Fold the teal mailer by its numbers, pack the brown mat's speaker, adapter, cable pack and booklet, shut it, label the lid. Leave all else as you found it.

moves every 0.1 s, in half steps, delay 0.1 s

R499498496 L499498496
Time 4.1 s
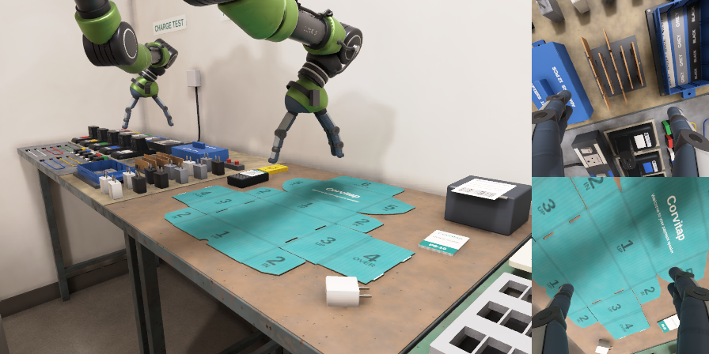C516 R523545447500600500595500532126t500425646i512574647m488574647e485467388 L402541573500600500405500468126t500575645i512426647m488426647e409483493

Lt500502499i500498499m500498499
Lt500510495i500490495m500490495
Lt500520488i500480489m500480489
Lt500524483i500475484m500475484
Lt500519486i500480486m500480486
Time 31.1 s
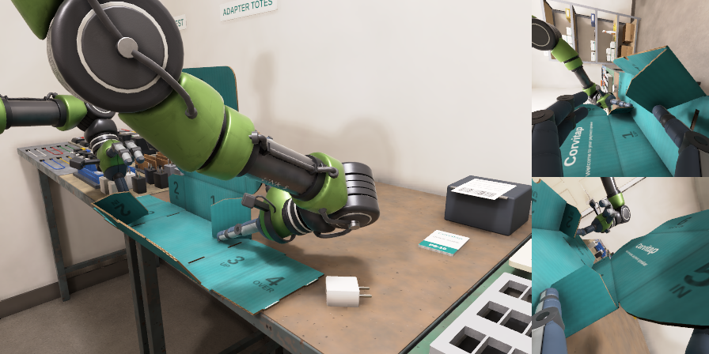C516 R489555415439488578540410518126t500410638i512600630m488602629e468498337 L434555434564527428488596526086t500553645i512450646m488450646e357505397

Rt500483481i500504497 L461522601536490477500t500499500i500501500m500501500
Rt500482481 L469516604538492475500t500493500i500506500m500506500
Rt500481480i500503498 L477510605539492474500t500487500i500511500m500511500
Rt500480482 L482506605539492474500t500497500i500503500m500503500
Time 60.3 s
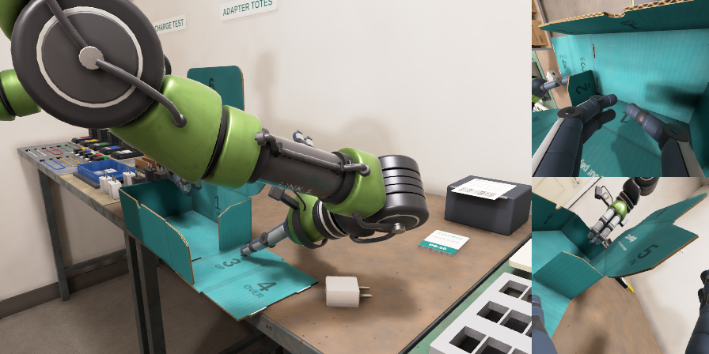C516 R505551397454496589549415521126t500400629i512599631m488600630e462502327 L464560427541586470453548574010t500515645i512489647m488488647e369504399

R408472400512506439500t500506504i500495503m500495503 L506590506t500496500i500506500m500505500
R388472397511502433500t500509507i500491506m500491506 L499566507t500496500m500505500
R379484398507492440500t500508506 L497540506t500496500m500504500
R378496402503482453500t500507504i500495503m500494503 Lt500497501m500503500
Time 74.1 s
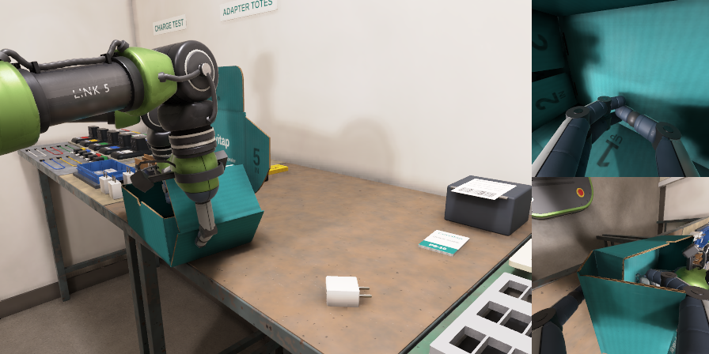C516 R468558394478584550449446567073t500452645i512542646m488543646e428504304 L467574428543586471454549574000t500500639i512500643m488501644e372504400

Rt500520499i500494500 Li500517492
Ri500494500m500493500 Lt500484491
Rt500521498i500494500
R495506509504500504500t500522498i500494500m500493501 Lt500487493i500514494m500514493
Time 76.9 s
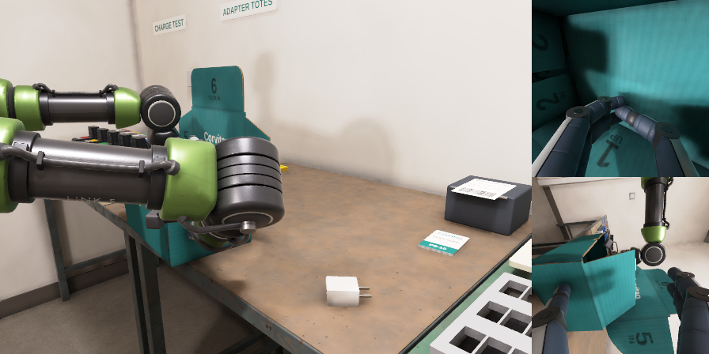C516 R472546390457497590502400497126t500422644i512572647m488573647e418504313 L466574428542586470454549574000t500503641i512498644m488499645e372504400

Li500498502
Rt500504501 Li500498502m500498500
R499500501500500500500t500506500i500496500m500497500 Lt500504501
R496504504494500494500t500506500i500495500m500495500 Lt500504501
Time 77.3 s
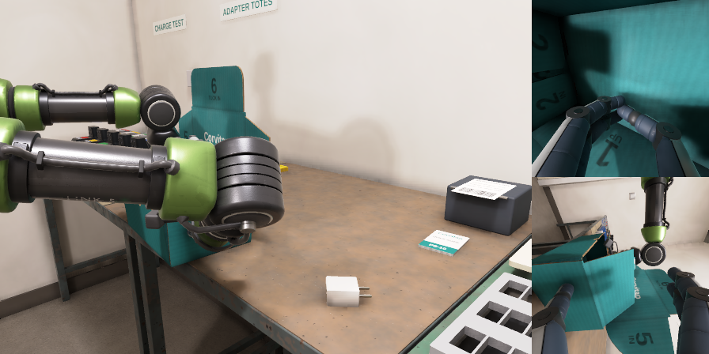C516 R472546390457497590502400497126t500426645i512572647m488573647e418504313 L466574429542586470454549574000t500505642i512498644m488497646e372504400

R493510507487500490500t500508500i500492500m500492500 Lt500495497i500505499m500506497
R490514510481502488500i500495500m500490500 Lt500485491i500513494m500515492
R490516513478502485500t500509501i500493500m500494500 Lt500479487i500518491m500520489
R490518513478502485500t500510501i500494500m500494500 Li500518491
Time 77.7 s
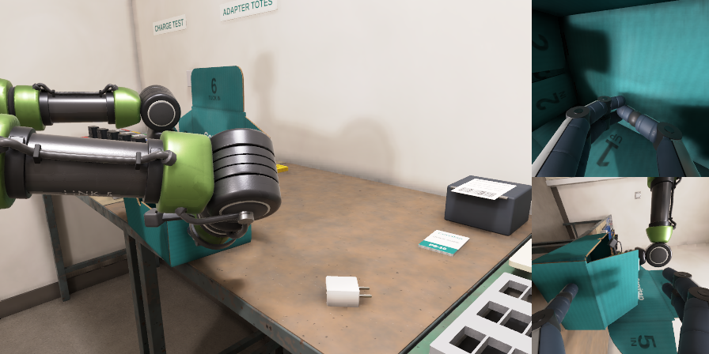C516 R471548391458507590496400505110t500435645i512563647m488561647e416503311 L467574428542586470454549574000t500501640i512499644m488500645e372504400

R490518513477502483500t500507502i500495501m500497501 Lt500483490
R492518511477502483500t500516501i500487501m500488501
R492516511477502483500t500521500i500483501m500483501
R493516510478500485500t500526499i500479500m500480500
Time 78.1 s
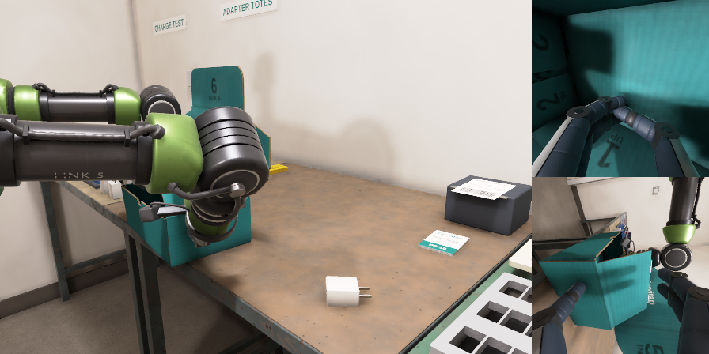C516 R470551392459520589488402516091t500446647i512554648m488555648e415502308 L467574428542586470454549574000t500500639i512499643m488501644e372504400

R493514510478500485500t500527496i500479498m500479498 Lt500488494i500514494m500513493
R490510513474500484500t500527494i500479496m500479496 Lt500493497i500509497m500508496
R488508516470500479500t500495499i500503499m500502499 Lt500499500i500504500m500503499
R488504519467498477500t500487501m500509500 Lt500505502i500498502m500498500
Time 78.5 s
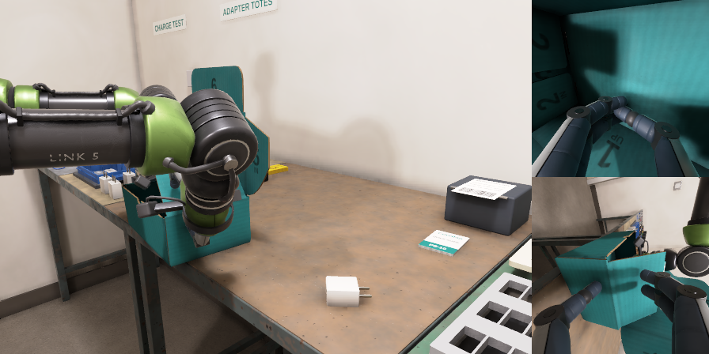C516 R469553393462535586480407529042t500471644i512529645m488530646e415502304 L467574428542586470454548574000t500501640i512500643m488500645e372504400

R488504519466498475500t500489502i500505501m500505501 L497510497t500507503i500496503m500497501
R489506517461498474500t500491501i500504500m500503500 Lm500497501
R492510514460498472500i500501500m500501500
R492510514458498471500 Lt500505502
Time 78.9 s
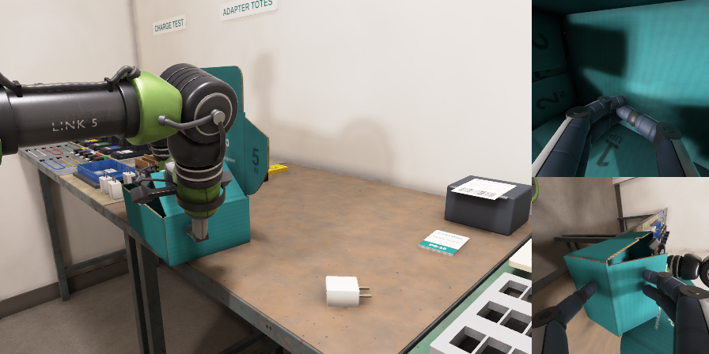C516 R467555396467556576467418546063t500458646i512538646m488538646e419502301 L466574429542586470454549574000t500504641i512498644m488498646e372504400

R492512514458498471500t500501500i500499500m500499500
R493512513457498473500t500504500 Li500496503
R493516510457498473500
R493518510457496475500t500505500i500500501 Lt500500501i500499501m500502499
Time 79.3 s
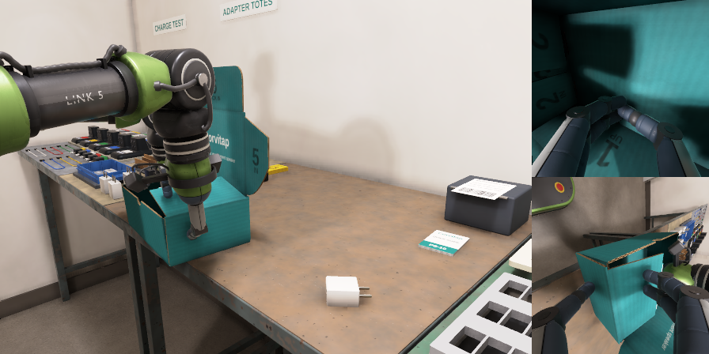C516 R466557397476576561456436563064t500457646i512538646m488538646e427504302 L466574429542586470454549574000t500505642i512499644m488497646e372504400

R493518510459496477500i500497500m500497500 Lt500489494i500507497m500511494
R495512509470498482500t500504499i500495500m500496500 Lt500480488i500515492m500519489
Lt500480487i500517491m500519488
R499502501491500495500t500501500i500501500m500501500 Lt500482489i500517492m500518490
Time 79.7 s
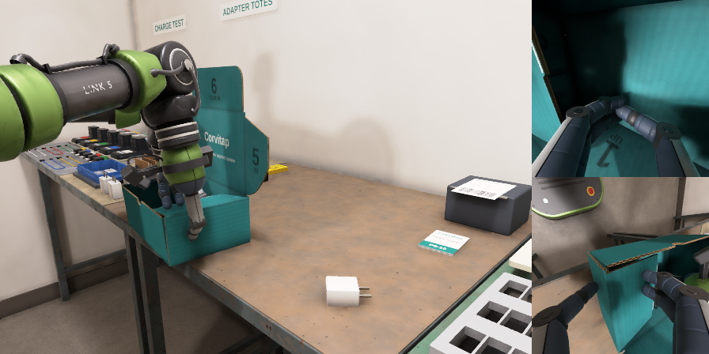C516 R465560399485589543448456573056t500462645i512535646m488535647e432505308 L467574428542586470454549574000t500500639i512500643m488500644e372504400

Rt500499500
Lt500484491
hold
Ri500501501m500501500 Lt500483490i500517492
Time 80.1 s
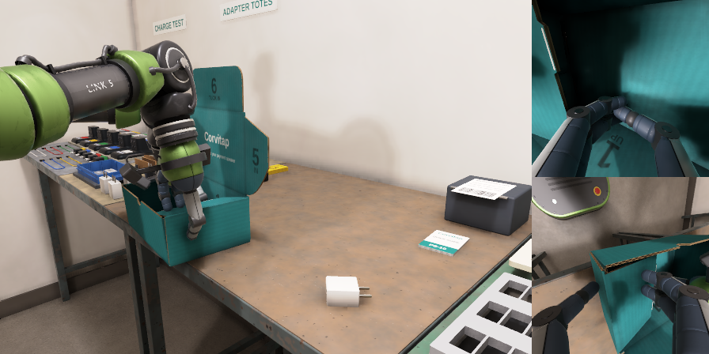C516 R465560399486590542448458574058t500461645i512537646m488536646e432505308 L467574428542586470454549574000t500500640i512500643m488501644e372504400

Lt500488493i500513495m500513493
Lt500493497i500508498m500508496
Lt500499500i500504500m500503499
R500502497 Lt500505503i500499502m500499501
Lt500507503i500497503m500497501
Lt500506502
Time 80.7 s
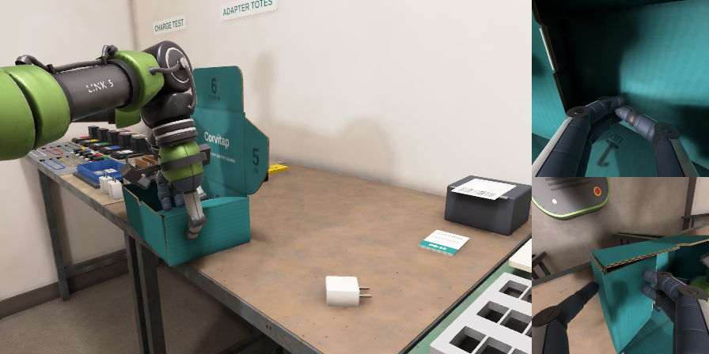C516 R465560398486590542448457574059t500461645i512538647m488537646e432505308 L466574429542586470454549574000t500503642i512499644m488498646e372504400

R500500500 Li500497503
R500500500i500499499 Lt500505501
Ri500498499 Li500496502
R500508500489500495500i500499499m500499500
R499522501469498484500t500506500i500495500m500495500
R497538503454498475500i500495500 Lt500495498i500503500m500507497
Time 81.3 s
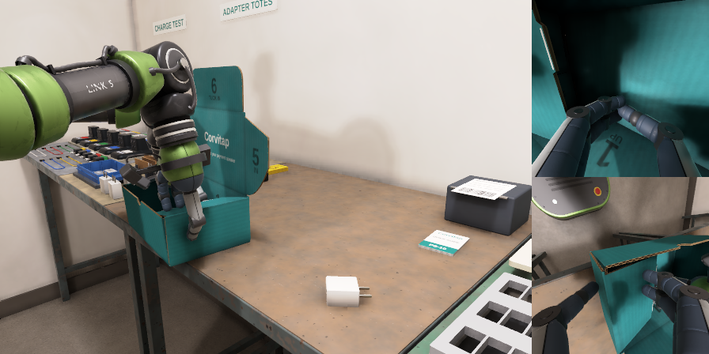C516 R465561398488592537447462576058t500462645i512538646m488536646e433505310 L466574429542586470454549574000t500506642i512499643m488497646e372504400

R500554500453498471500t500506500i500495500 Lt500485492i500511495m500515492
R506560494466498478500t500505500i500495500m500495500 Lt500479488i500517492m500520489
R510558487487496496500t500505500i500495500m500495500 Lm500518489
R512544484503496508500t500505499i500495499m500495499
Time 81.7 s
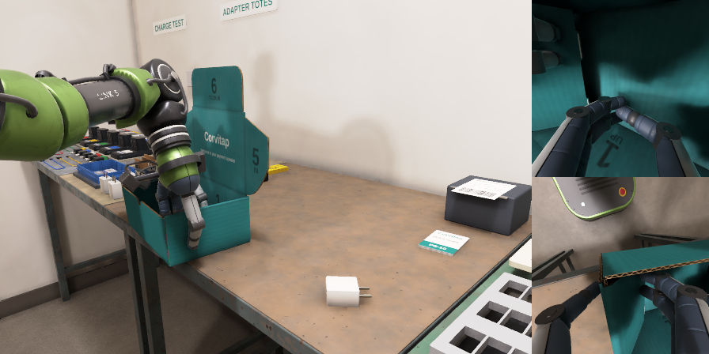C516 R466569398499598518443484580047t500468645i512533646m488532646e436506318 L467574429542586470454549574000t500501640i512499643m488501644e372504400

R511526486t500504499i500495499m500495499 Li500517492
R508512489t500505499i500494499m500494499
R504502493t500505499i500494500m500494500 Lt500483490
R504498493t500505499i500494500m500494500 Lt500485491i500515493m500515491
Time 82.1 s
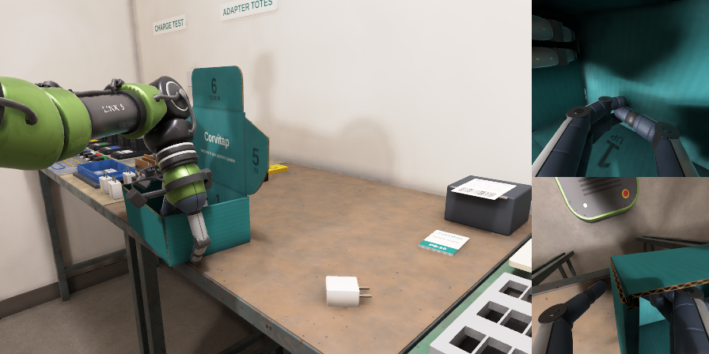C516 R467573396494598521442480579037t500474644i512529645m488528646e436505316 L467574428542586470454549574000t500500640i512500643m488501644e372504400

R504496493t500505499i500493499m500493499 Lt500491495i500510496m500510495
R504496493t500506499i500492499m500492499 Lt500496499i500506499m500505498
Rt500506499i500491498m500490498 Lt500502501i500501501m500501500
Rt500506499i500490498m500489498 Lt500507504i500497503m500496502
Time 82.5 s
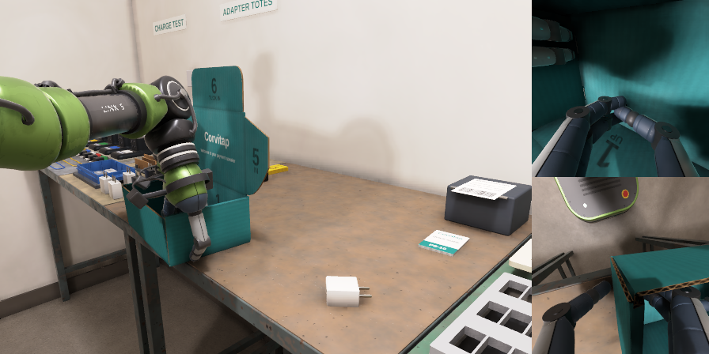C516 R468573396494598521442479579030t500480643i512527646m488526646e435505316 L467574429543585470454549574000t500501641i512498644m488500645e372504400

Rt500506499i500489498m500489498 Lt500507503m500497501
Rt500506498i500489498m500488497 L496486496499498501500t500506502
Rt500507498i500488498m500487497 L497440497494496500500
Rt500509497i500488497 L497390497492492500500
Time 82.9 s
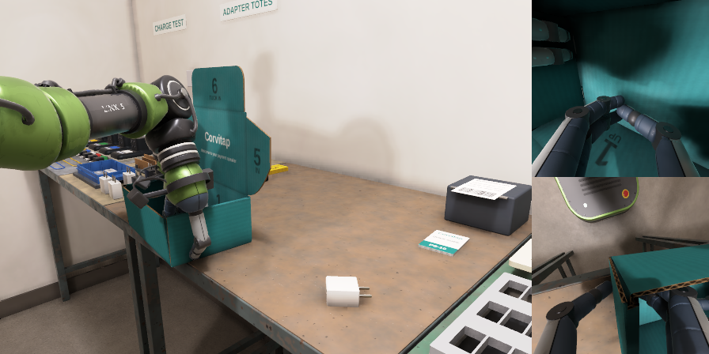C516 R468573395494598521442480579025t500482643i512524646m488523646e435506316 L466574429542586470453549574000t500506643i512496646m488497646e372504400

Rt500511496m500487496 L499352499489490500500t500498499i500503499m500502499
Rt500513495i500488496m500487496 L482348507487490499500t500498499i500501499m500500499
Rm500486496 L451368525486490500500t500512503i500486502m500485502
Rt500514495i500487496 L417400545486490500500t500531503i500472502m500470502
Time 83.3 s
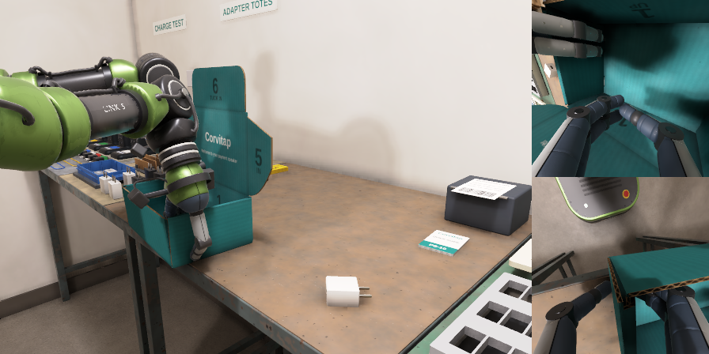C516 R468573395494598521442480579024t500482643i512523646m488522646e435505315 L466553429544584468450553568000t500507643i512497646m488497646e370504400

L387434563486490500500t500536502i500468501m500466501
Rt500516494i500486496m500485495 L368460573486490500500t500527500i500474500m500474500
R499502499 L359474578486490500500i500481499m500482499
R499504499t500517493i500484495m500483494 L354482579486490500500i500489499
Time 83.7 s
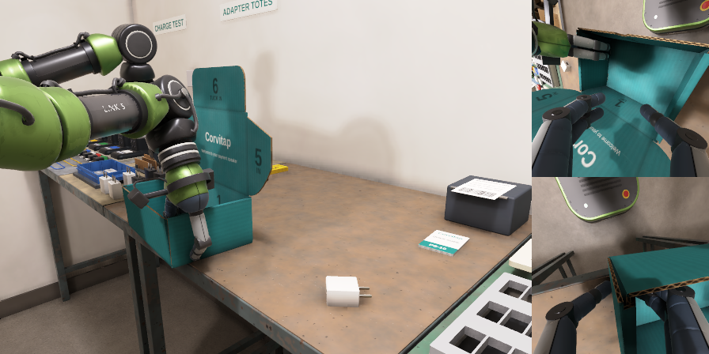C516 R468573395494598521442480579024t500482643i512523646m488522647e435505315 L449542439546581464446558561060t500542645i512465648m488464648e363505399

L354484579486490500500m500495499
Rt500518492i500483494m500482494 L354484582486490500500i500498499
L354484582487490502500
Rt500520491i500482494m500481493 L374486570490490502500
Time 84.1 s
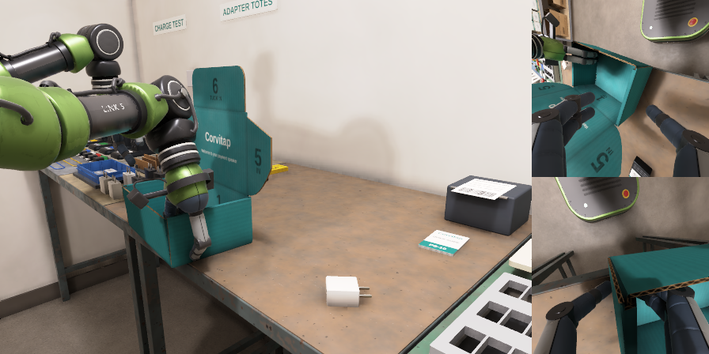C516 R468573395494598521442479579023t500482643i512522646m488522646e435505315 L424539453549578460443563552070t500544645i512457647m488457647e358505398

L416492547493494502500
Rt500521491i500481494m500480493 L455496523
hold
Rt500522490i500480493m500479493
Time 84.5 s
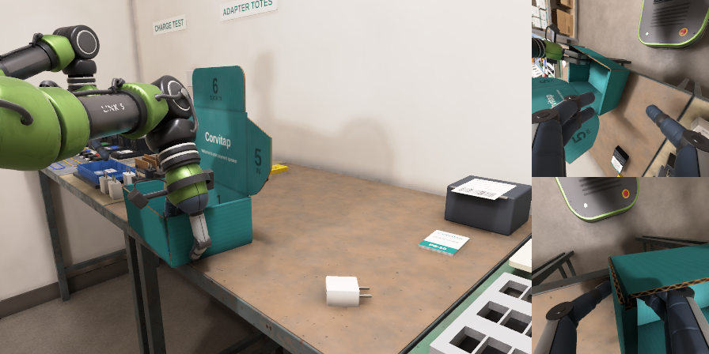C516 R468573395494598521442479579022t500482643i512522646m488522646e435505315 L414538459550576459441565549070t500544645i512457646m488457647e358505399

hold
Rt500523489i500479493m500478492
hold
hold
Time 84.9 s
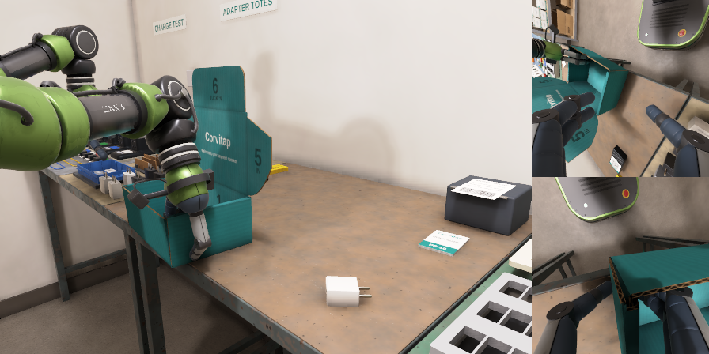C516 R468573395494598521442479579018t500483643i512519645m488518646e435505315 L413538459549577459441564549070t500544645i512457646m488457647e358505399

Ri500484494m500483493
hold
Rt500523489i500484494m500483494
hold
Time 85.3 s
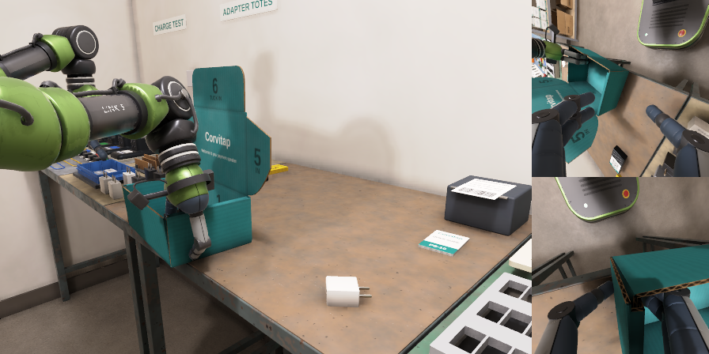C516 R468573395494598521442479579014t500485642i512516645m488516645e435505315 L413538459549577459441564549070t500544645i512457646m488457647e358505399

hold
hold
hold
hold
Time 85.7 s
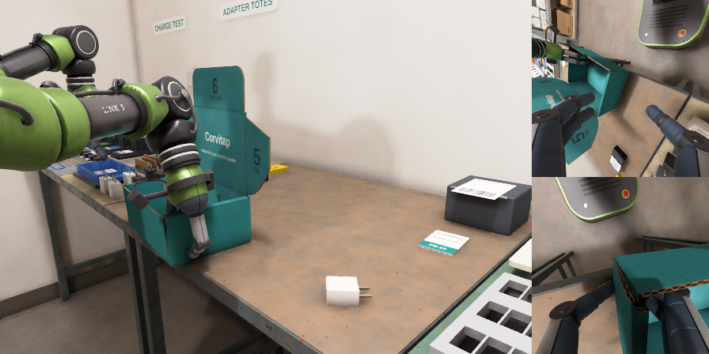C516 R468573395494598521442479579012t500487642i512516645m488516645e435505315 L413538459549577459441564549070t500544645i512457646m488457647e358505399

Rt500511495i500491497m500491497
Rt500499500i500500501m500500501
Rt500498500i500502500m500502500
Ri500502500m500502500
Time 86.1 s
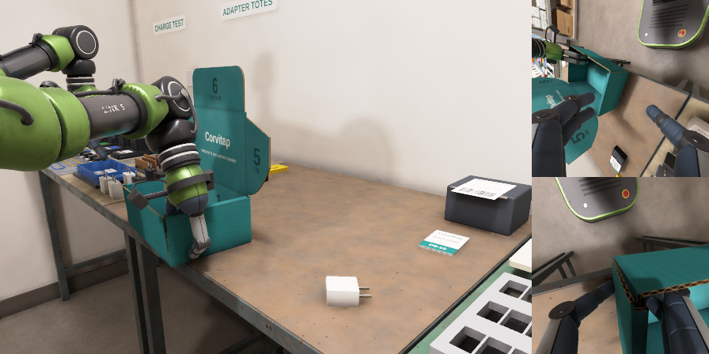C516 R468573395494598521442479579015t500485643i512517645m488517646e435505315 L413538459549577459441564549070t500544645i512457646m488457647e358505399

hold
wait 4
R499504499
Rt500493503i500498501m500498501
hold
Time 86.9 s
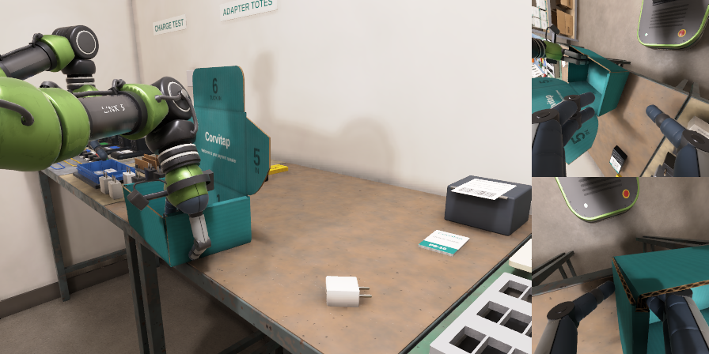C516 R468574395494598521442480579018t500483643i512519645m488518645e435505315 L413538459549577459441564549070t500544645i512457646m488457647e358505399

hold
Ri500497501m500501501
Ri500496500
Rt500498501i500501500m500501500
Rt500508497i500493497m500491497
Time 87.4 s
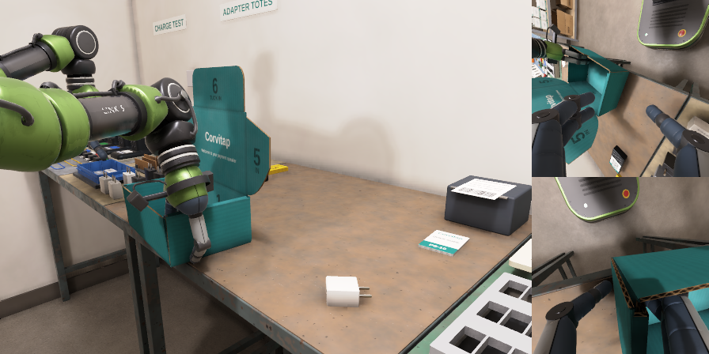C516 R468574395494598521442480579020t500480644i512516647m488518647e435505316 L413538459549577459441564549070t500544645i512457646m488457647e358505399

Rt500519492i500486494m500483493
Rt500527487i500479491m500477490
Rt500524488m500481491 L500498497
Ri500481492m500481492
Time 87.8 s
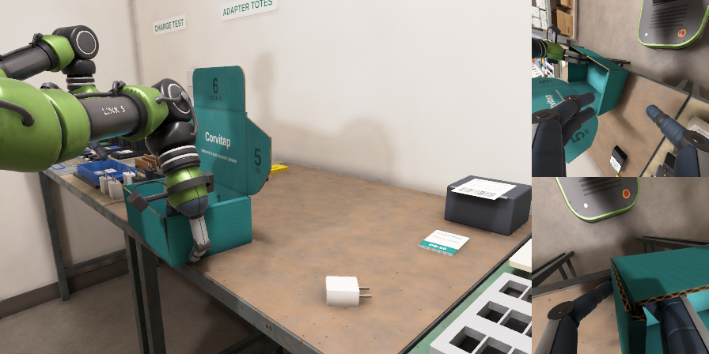C516 R468574395494598521442480579006t500487642i512511644m488510644e435505315 L413538459549577459441564549070t500544645i512457646m488457647e358505399

R500498500t500518491i500484493
R500496500m500484493
Ri500483493
Rm500483493
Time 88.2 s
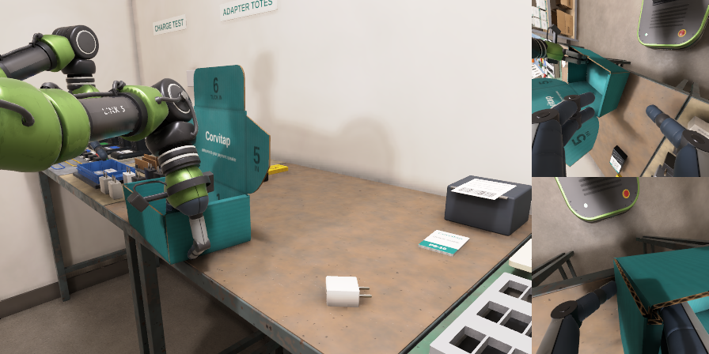C516 R468574395494598521442480579003t500489641i512510644m488509644e435505316 L414538459549577459441564549070t500544645i512457646m488457647e358505399

R500496497
hold
R500496497
Rt500520491i500483492m500483492
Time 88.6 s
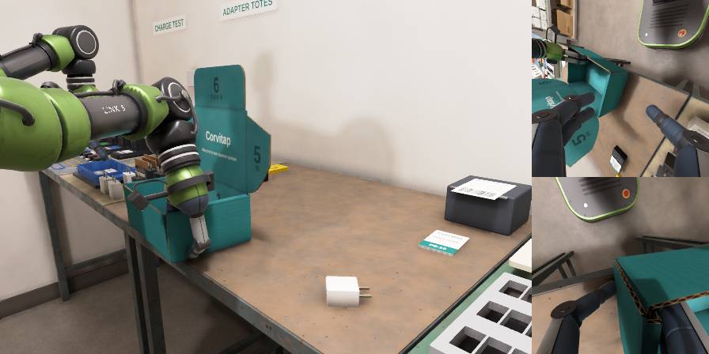C516 R468573395494598521442480579003t500488642i512509644m488509645e435505315 L414538459549577459441564549070t500544645i512457646m488457647e358505399

R499498499
hold
hold
R499500499
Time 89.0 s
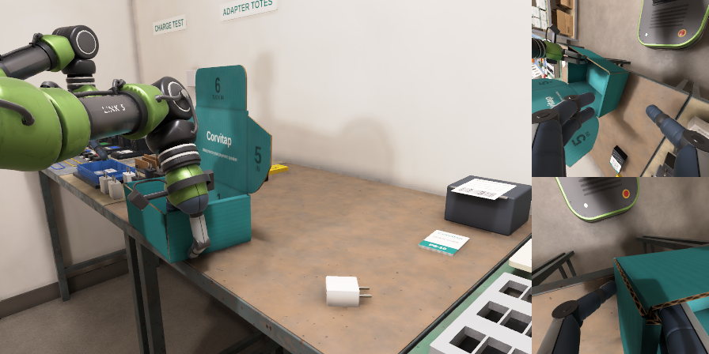C516 R468573395494598521442480579003t500489642i512509645m488509645e435505315 L414538459549577459441564549070t500544645i512457646m488457647e358505399

R499502499
R499504499
hold
hold
hold
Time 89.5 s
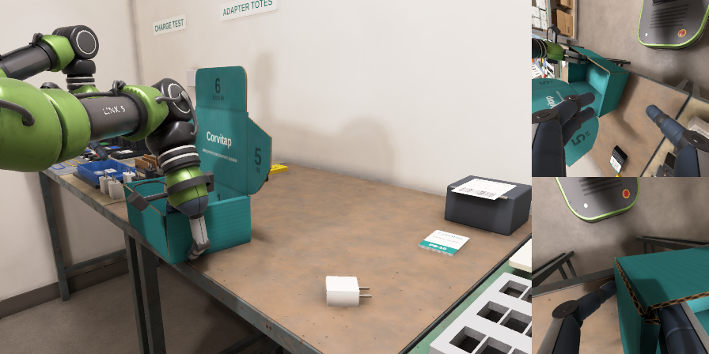C516 R468574395494598521442480579003t500489642i512509645m488509645e435505316 L414538459549577459441564549070t500544645i512457646m488457647e358505399

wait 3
R500498497
hold
hold
R516498512500492500500
R532496531500482500500
R546496544500476500500
R550496549500472500500
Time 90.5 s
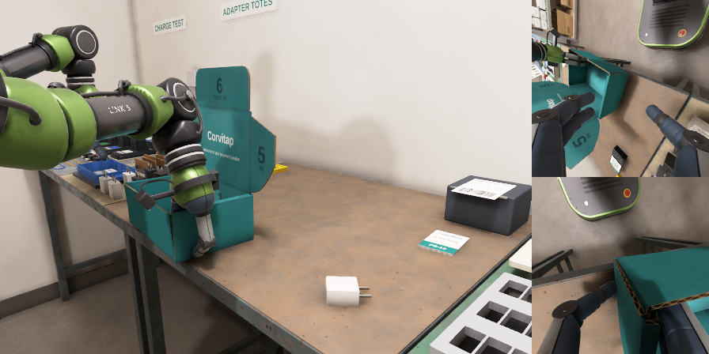C516 R473573399492598520436479574003t500489642i512509645m488509645e437506319 L413538459549577459441564549070t500544645i512457646m488457647e358505399

R552496553500472500500
R549496550500474500500
R536496535500480500500
R520498519
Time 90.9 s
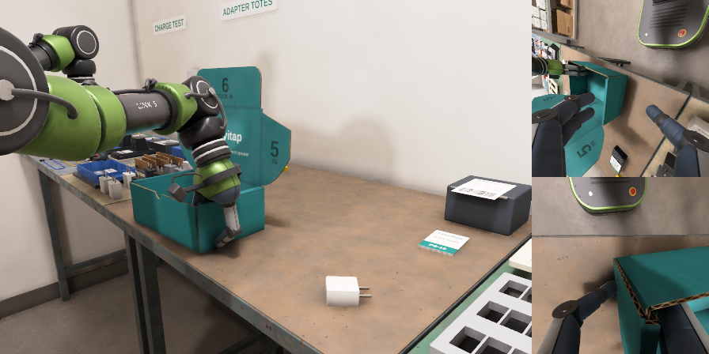C516 R480573407489598518427479565003t500489642i512509645m488509645e440505328 L414538459549577459441564549070t500544645i512457646m488457647e358505399

hold
hold
hold
hold
B502500500
